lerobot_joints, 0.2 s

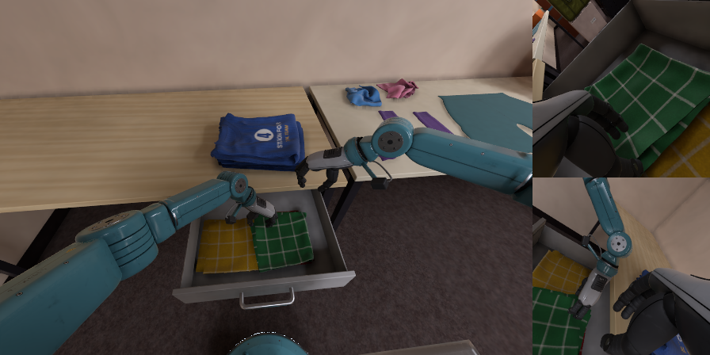R joints 74 57 -76 107 90 -46 -22, 492 -167 903, 4 10 -99, 43 90 10, 34, tips 15 22 124, 21 71 125, 4 71 125. L joints 62 2 -78 46 80 -54 -55, 504 -20 692, 0 17 -99, 0 99 17, 41, tips 15 -19 125, 21 -75 125, 4 -75 126. Torso joints 278. Base. Head -6 49. Camera 157 -8 1331, 66 -7 -75, -10 -99 0
{"right_j1.pos": 74.4, "right_j2.pos": 56.7, "right_j3.pos": -76.1, "right_j4.pos": 107.0, "right_j5.pos": 90.3, "right_j6.pos": -46.5, "right_j7.pos": -21.8, "right_grip.pos": 35, "right_thumb_x.pos": 15.0, "right_thumb_y.pos": 22.2, "right_thumb_z.pos": 124.1, "right_index_x.pos": 21.4, "right_index_y.pos": 71.0, "right_index_z.pos": 125.3, "right_middle_x.pos": 3.8, "right_middle_y.pos": 71.4, "right_middle_z.pos": 125.4, "left_j1.pos": 62.3, "left_j2.pos": 1.6, "left_j3.pos": -78.4, "left_j4.pos": 46.0, "left_j5.pos": 79.6, "left_j6.pos": -54.0, "left_j7.pos": -54.9, "left_grip.pos": 43, "left_thumb_x.pos": 14.8, "left_thumb_y.pos": -19.0, "left_thumb_z.pos": 124.5, "left_index_x.pos": 21.5, "left_index_y.pos": -75.2, "left_index_z.pos": 125.5, "left_middle_x.pos": 3.8, "left_middle_y.pos": -75.2, "left_middle_z.pos": 125.5, "t1.pos": 278.3, "forward.pos": 0.0, "left.pos": 0.0, "turn_left.pos": 0.0, "pan.pos": -5.7, "tilt.pos": 48.7}

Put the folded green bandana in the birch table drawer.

{"right_j1.pos": 74.4, "right_j2.pos": 56.7, "right_j3.pos": -76.1, "right_j4.pos": 107.0, "right_j5.pos": 90.3, "right_j6.pos": -46.5, "right_j7.pos": -21.7, "right_grip.pos": 35, "right_thumb_x.pos": 15.1, "right_thumb_y.pos": 22.1, "right_thumb_z.pos": 124.1, "right_index_x.pos": 21.4, "right_index_y.pos": 71.0, "right_index_z.pos": 125.3, "right_middle_x.pos": 3.8, "right_middle_y.pos": 71.7, "right_middle_z.pos": 125.3, "left_j1.pos": 61.8, "left_j2.pos": 0.6, "left_j3.pos": -78.1, "left_j4.pos": 43.6, "left_j5.pos": 79.9, "left_j6.pos": -53.4, "left_j7.pos": -56.6, "left_grip.pos": 43, "left_thumb_x.pos": 14.9, "left_thumb_y.pos": -18.7, "left_thumb_z.pos": 124.5, "left_index_x.pos": 21.4, "left_index_y.pos": -74.4, "left_index_z.pos": 125.4, "left_middle_x.pos": 3.9, "left_middle_y.pos": -75.4, "left_middle_z.pos": 125.5, "t1.pos": 278.3, "forward.pos": 0.0, "left.pos": 0.1, "turn_left.pos": 0.0, "pan.pos": -5.8, "tilt.pos": 48.7}
